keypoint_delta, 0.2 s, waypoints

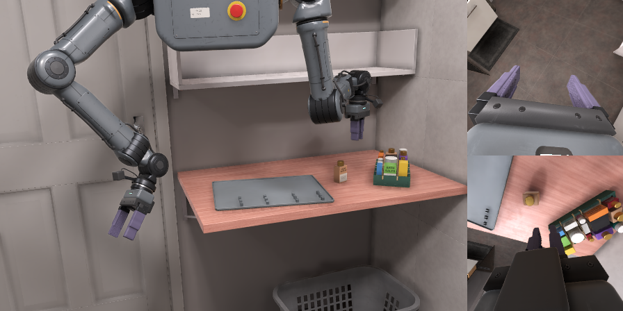R 446 356 1564, 0 100 0, 70 0 72, 20. L -322 483 1062, -37 74 -56, -62 26 74, 94. Base. Camera 536, -1 25 97, 100 4 0

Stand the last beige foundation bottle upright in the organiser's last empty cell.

B500500500
